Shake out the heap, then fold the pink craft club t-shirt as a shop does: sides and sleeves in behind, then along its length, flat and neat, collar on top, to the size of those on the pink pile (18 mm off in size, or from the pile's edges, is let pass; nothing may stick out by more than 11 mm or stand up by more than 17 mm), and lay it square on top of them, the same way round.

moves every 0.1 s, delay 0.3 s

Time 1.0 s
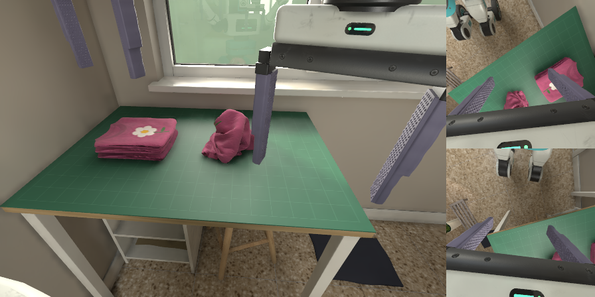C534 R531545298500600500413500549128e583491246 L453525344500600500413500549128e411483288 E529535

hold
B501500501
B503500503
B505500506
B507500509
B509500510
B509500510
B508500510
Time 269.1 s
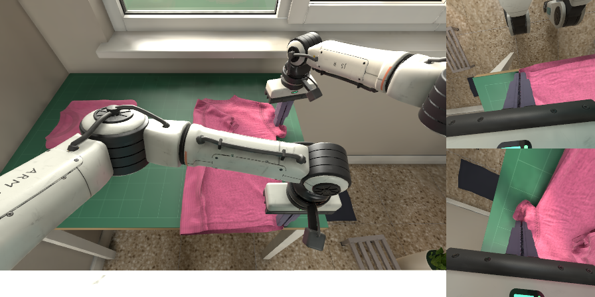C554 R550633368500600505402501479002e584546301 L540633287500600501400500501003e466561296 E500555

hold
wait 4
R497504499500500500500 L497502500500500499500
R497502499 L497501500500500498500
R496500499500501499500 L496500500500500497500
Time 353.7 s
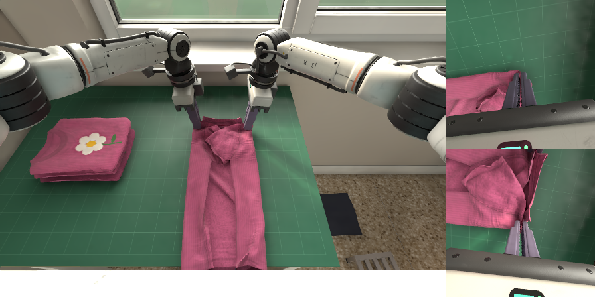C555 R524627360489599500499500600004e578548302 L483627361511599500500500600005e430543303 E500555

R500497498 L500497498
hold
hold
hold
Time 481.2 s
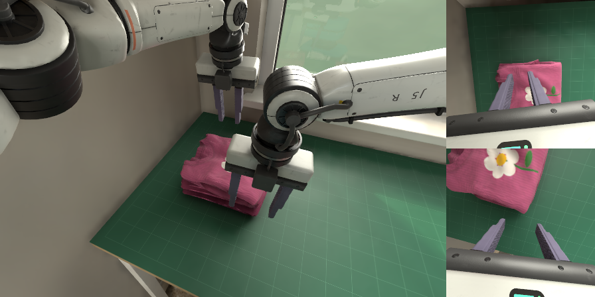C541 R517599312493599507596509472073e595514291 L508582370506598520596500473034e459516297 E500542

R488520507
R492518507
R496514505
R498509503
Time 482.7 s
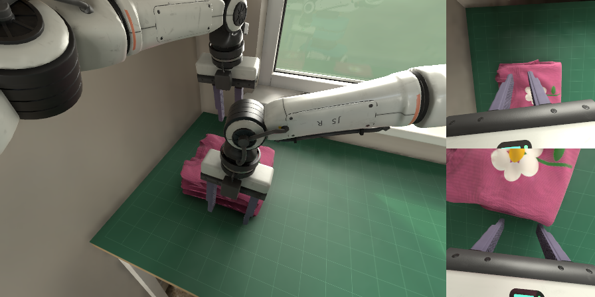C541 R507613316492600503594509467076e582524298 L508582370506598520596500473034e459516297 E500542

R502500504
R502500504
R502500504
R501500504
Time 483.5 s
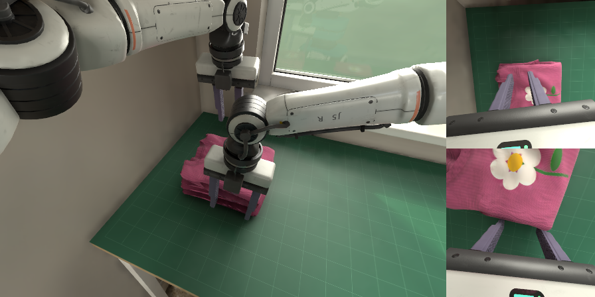C541 R508613320492600503594509467076e582524298 L508582370506598520596500473034e459516297 E500542

R501500503
R501500503
hold
R501500501
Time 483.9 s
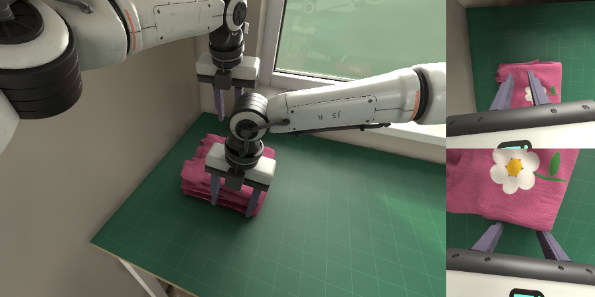C541 R509613321492600503594509467076e583524298 L508582370506598520596500473034e459516297 E500542

hold
R500500501
hold
hold
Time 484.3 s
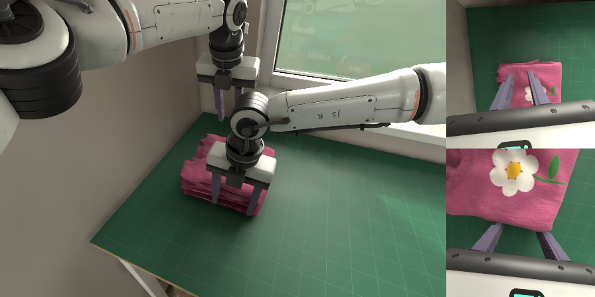C541 R509613322492600503594509467076e583524298 L508582370506598520596500473034e459516297 E500542

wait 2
R499500496
R497500492
R496498488
R497496485
R500491486501499500500
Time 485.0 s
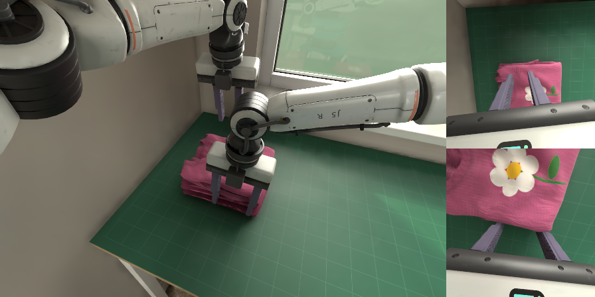C541 R509613321492600503594509467076e583524298 L508582370506598520596500473034e459516297 E500542

R505486489502498500500
R509479491503497499500
R513475491503497499500
R515474492504496499500
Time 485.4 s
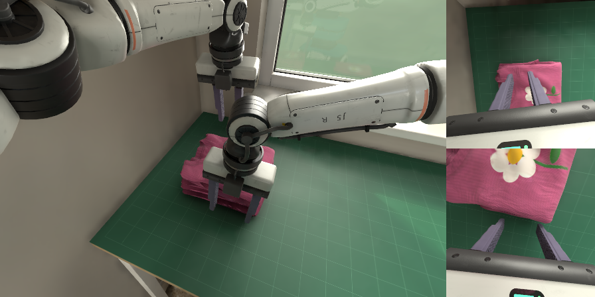C541 R508611316492600504594509468076e583522297 L508582370506598520596500473034e459516297 E500542

R517477493504495499500
R518480495505494499500
R518482498506493499500
R520483500507493499500
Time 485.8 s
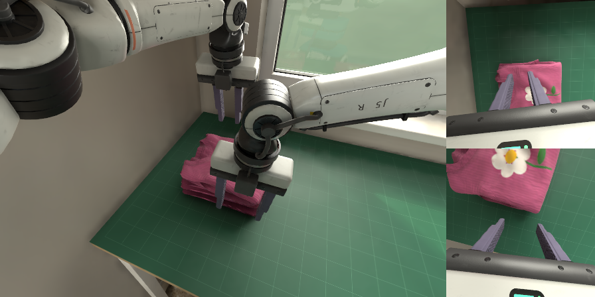C541 R514600312492599510596510474076e592514292 L508582370506598520596500473034e459516297 E500542

R522484500507493499500
R523485502507492499500
R524485504507492499500e525495480
R525487505506492500500e527498478
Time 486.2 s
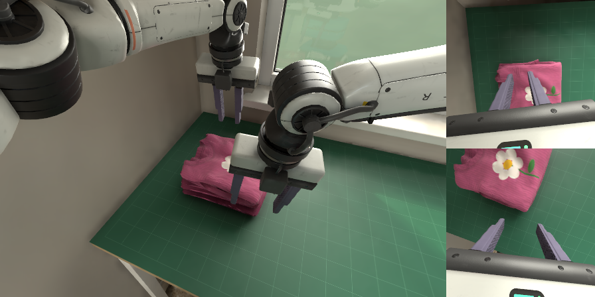C541 R522592311492598519598511485076e602510285 L508582370506598520596500473034e459516297 E500542

R526489506506493500500
R524491506506494499500
R520493505505495499500
R514495504503497499500 L500500500
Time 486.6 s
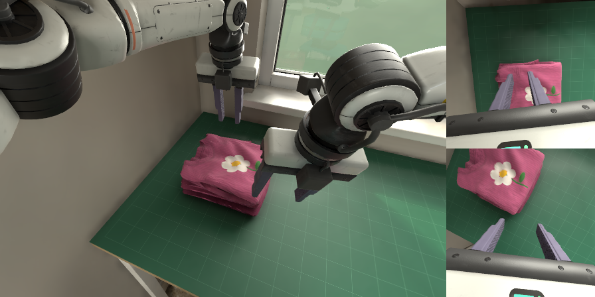C541 R533586313489595528599512498076e614510276 L508582370506598520596500473034e459516297 E500542

R510497504502498500500
hold
hold
hold
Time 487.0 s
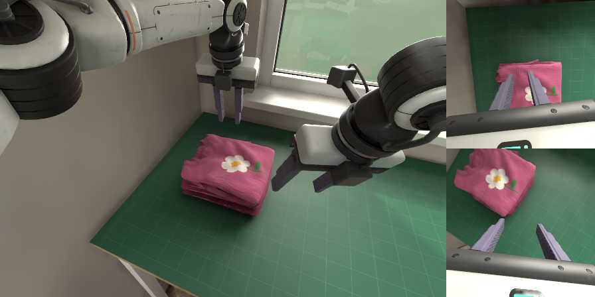C541 R541583315488594533599511505076e621513270 L508582370506598520596500473034e459516297 E500542

R500500500 L502501502501500499497
L505502503501500499493
L508505505502501498500
L511507508503501497492
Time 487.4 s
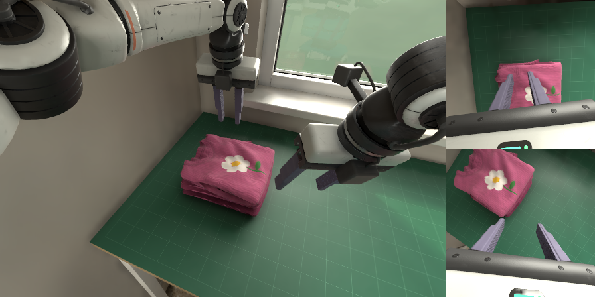C541 R541583315488593534599511506076e621513270 L508582370506598520596500473034e459516297 E500542

L513508510503501496500
L515510510504502496493
L515512510505502496500
L515512510505502495495
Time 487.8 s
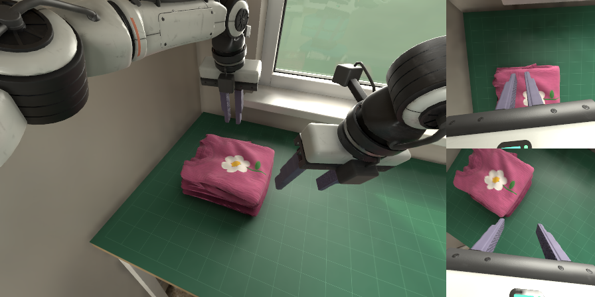C541 R541583315488593534599511506076e621513270 L512584373509597523596497472019e461519297 E500542

L514513509504502495500
L513513508504502495495
L512514506504501496500
L510514505504501497500
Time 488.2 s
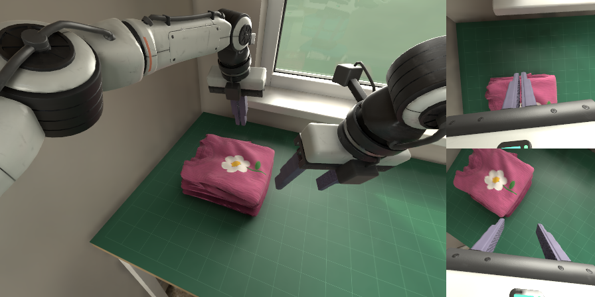C541 R541583315488593534599511506076e621513270 L519589377517594529595493469005e462524298 E500542

L509516503
L508517503
L508518502
L506518502
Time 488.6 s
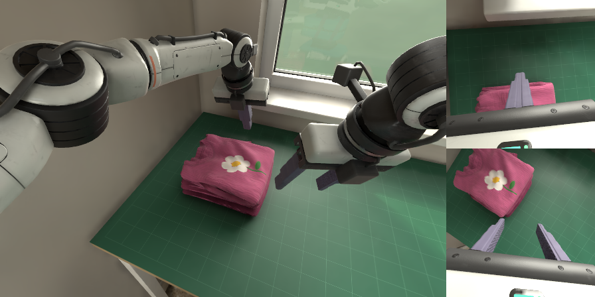C541 R541583315488593534599511506076e621513270 L523596379522592533594490466000e462528298 E500542

L505516502
L504514501
L503510500
L501507500
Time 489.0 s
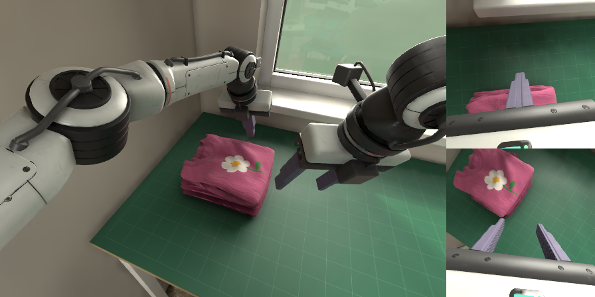C541 R541583315488593534599511506076e621513270 L526603380522592533594490467000e467534298 E500542

hold
L501501500
hold
hold
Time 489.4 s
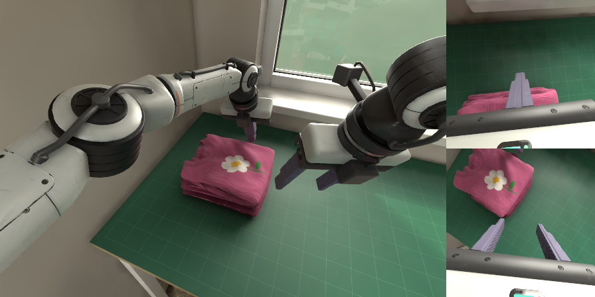C541 R541583315488593534599511506076e621513270 L527607380522592533594490467000e469537297 E500542

hold
L499500499
hold
L499500498
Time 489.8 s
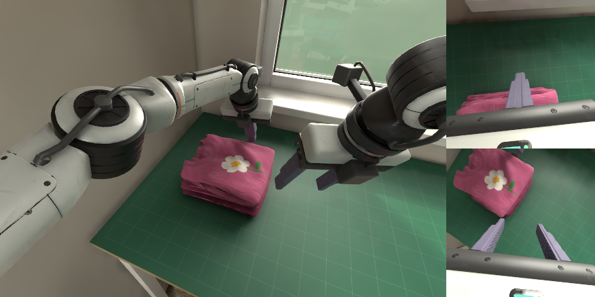C541 R541583315488593534599511506076e621513270 L528607380522592533594490467000e469537297 E500542

L499500497e493492501
L498500497e493491501
L498500496
L499500496
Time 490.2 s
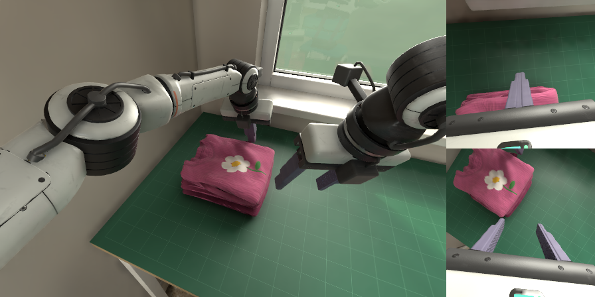C541 R541583315488593534599511506076e621513270 L527607379522592534594490467000e467535298 E500542

L498500496
L498500496
L498500496
L499500496
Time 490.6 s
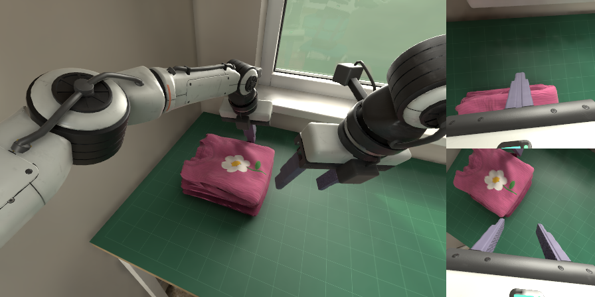C541 R541583315488593534599511506076e621513270 L526607378522592533594490467000e464532298 E500542

L499500496
L499500495
L498500496
L498500497
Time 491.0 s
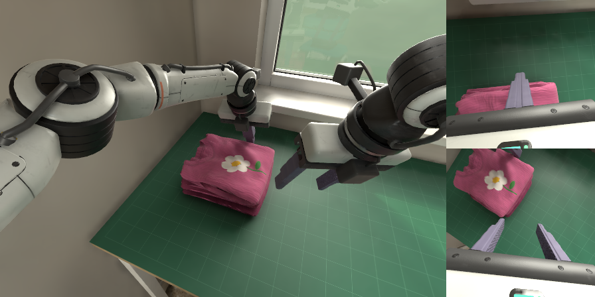C541 R541583315488593534599511506076e621513270 L526607376522592534594490467000e461530299 E500542

L499500497
L499500497
hold
hold
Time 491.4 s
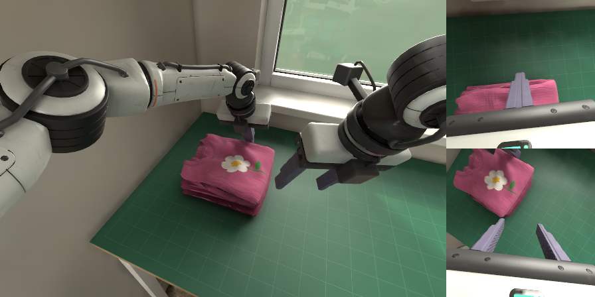C541 R541583315488593534599511506076e621513270 L525607374522592533594490467000e459528299 E500542

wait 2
L502500503
L503499507
L504499510
L504497511
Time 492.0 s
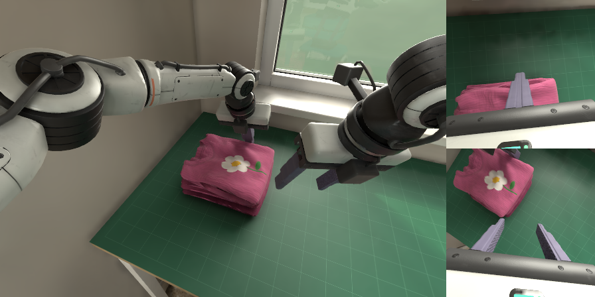C541 R541583315488593534599511506076e621513270 L525607374522592533594490467000e459528299 E500542

L503492507
L501486502
L500479498
L499475496
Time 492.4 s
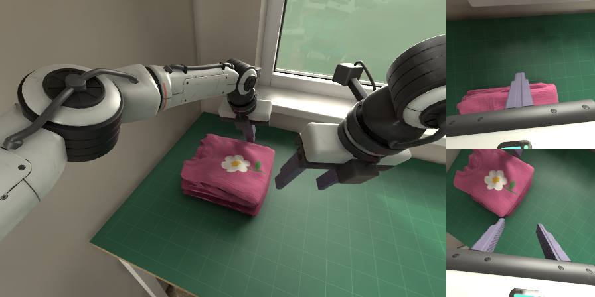C541 R541583315488593534599511506076e621513270 L527606378522592533594490467000e465532298 E500542

L499477495499500500500
L498482494498500500510e498486499
L498487491496500502500
L498490487494501503516
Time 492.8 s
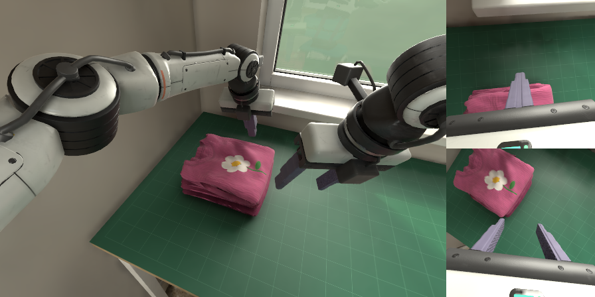C541 R541583315488593534599511506076e621513270 L527597377522592533594490467000e463527298 E500542

L498492482493501503500
L497493479493501504507
L497495476493500504500
L498496474493500504505
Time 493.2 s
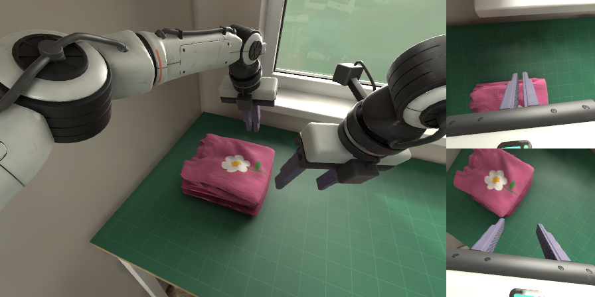C541 R541583315488593534599511506076e621513270 L526591373520594527594490467016e464523297 E500542

L497497475494501503500
L498498477495501503500e495489498
L499499483496500502500e498491498
L499500489497500501500
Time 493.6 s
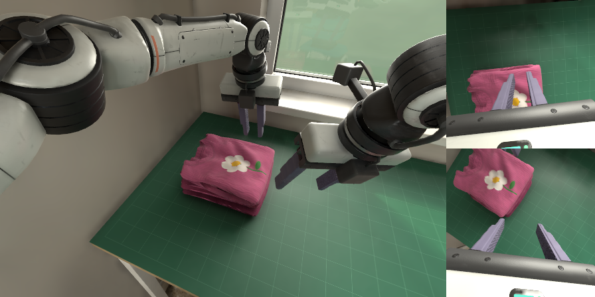C541 R541583315488593534599511506076e621513270 L525589362514597517594492467028e462519297 E500542

L499501494
L500500498499500500503
L500500500
hold
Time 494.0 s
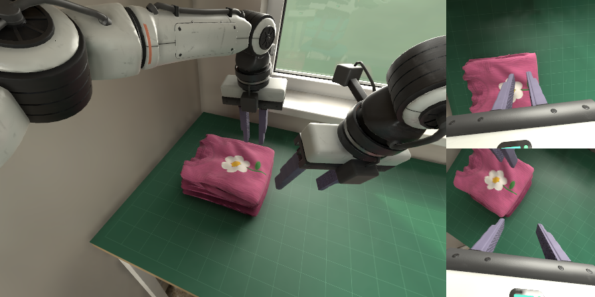C541 R541583315488593534599511506076e621513270 L524589356512598513594493467028e461517296 E500542

hold
L500500500500500500503
hold
hold
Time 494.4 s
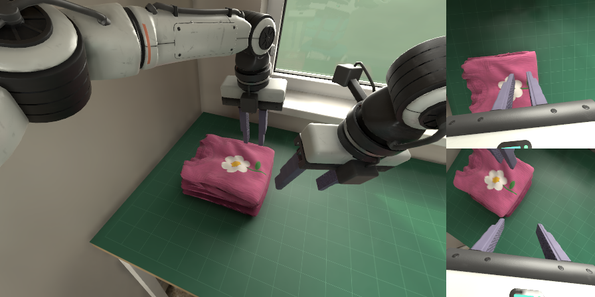C541 R541583315488593534599511506076e621513270 L524589355512599512594492467031e461517296 E500542

L500501501500501500500
L499502502500502501500
L498504503500504501500
L497507504500505501500
L497509504500506501500
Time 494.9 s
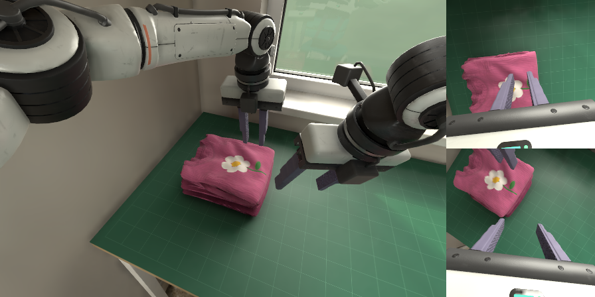C541 R541583315488593534599511506076e621513270 L524590356512599512594493465031e461517296 E500542

L497510504499506502500
L497511503499506502500
L498513502500506502500
L498513502500505501500
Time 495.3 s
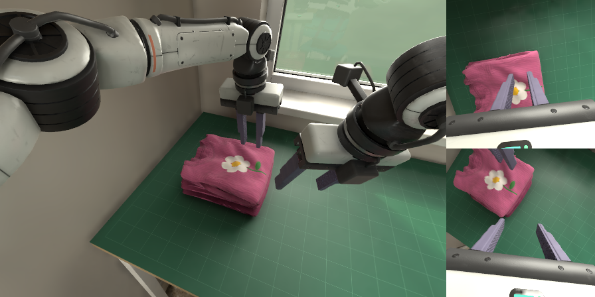C541 R541583315488593534599511506076e621513270 L523593358511599510590494458031e463521297 E500542

L499513501500503501500
L499514501500502501500
L499516501
L499517501
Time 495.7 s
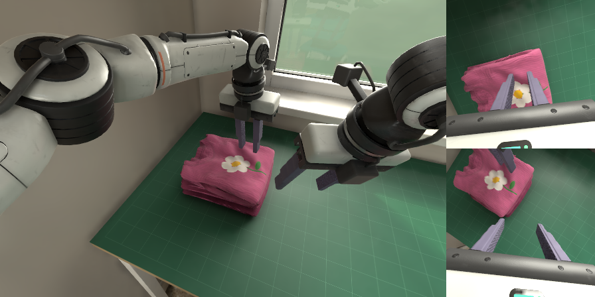C541 R541583315488593534599511506076e621513270 L522599358509599509587496451031e464525297 E500542

L500515500500500500497
L500511500
L500507500e500500499
L500505500
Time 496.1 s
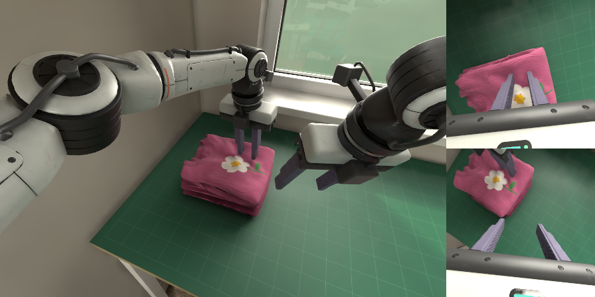C541 R541583315488593534599511506076e621513270 L521606358509599509587496450031e465529298 E500542

hold
hold
hold
hold
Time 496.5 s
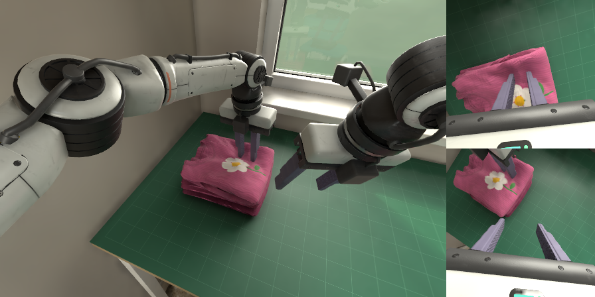C541 R541583315488593534599511506076e621513270 L521607359509599509587497450028e465529298 E500542

L500499500
L500495500
L500490500
L499485500500500499503
L499482500
L500481500500500500500
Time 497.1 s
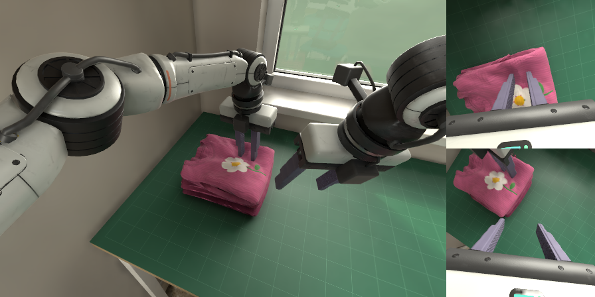C541 R541583315488593534599511506076e621513270 L521605359509599509587497450028e465528298 E500542

L500484499499499501500
L499487497499498501500
L497489494498497502500
L495489491498497503500
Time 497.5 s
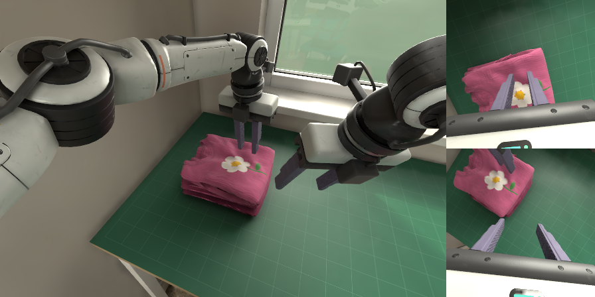C541 R541583315488593534599511506076e621513270 L521597358509599508587496451031e464525297 E500542

L493491486498496503500e492485499
L491492483498496502500e486481499
L490494481497497502500
L491496481497497502500
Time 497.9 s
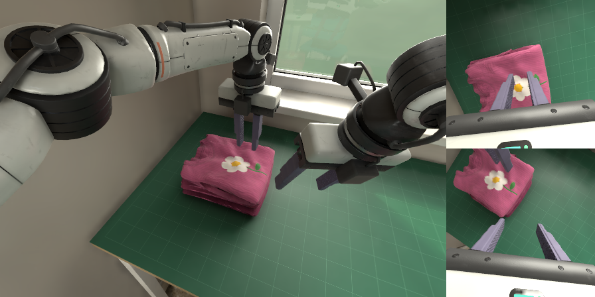C541 R541583315488593534599511506076e621513270 L519593354505600506589498455031e463520297 E500542

L493497485
L495498490499499501500
L497499495499499501500
hold
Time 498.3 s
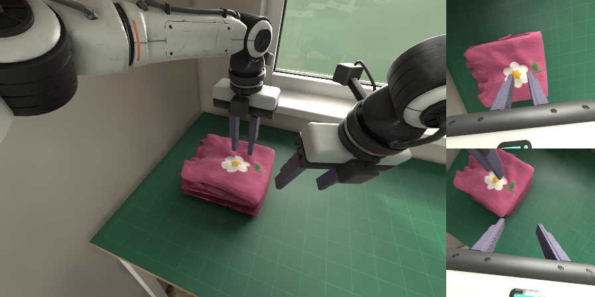C541 R541583315488593534599511506076e621513270 L515590347503600504591499459031e456514296 E500542

hold
L500501498499500501497
L499502495499500501495
L498504492499499501500
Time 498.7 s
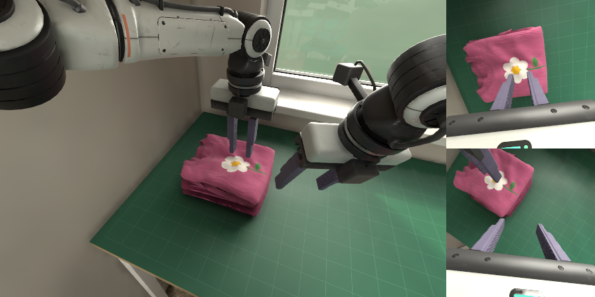C541 R541583315488593534599511506076e621513270 L515590346502600503592500460031e456513296 E500542

L496505490498499502495
L496506488497499503500
L496508487496499503497
L497509488496499503500
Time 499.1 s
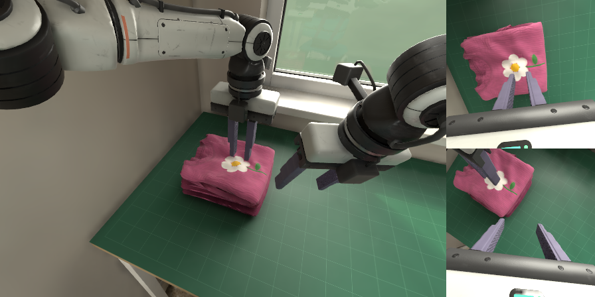C541 R541583315488593534599511506076e621513270 L514591343500600501592501461023e455513296 E500542

L497509491496499503500
L498509494497499502500e506502500
L498510497498499501500
L499510499
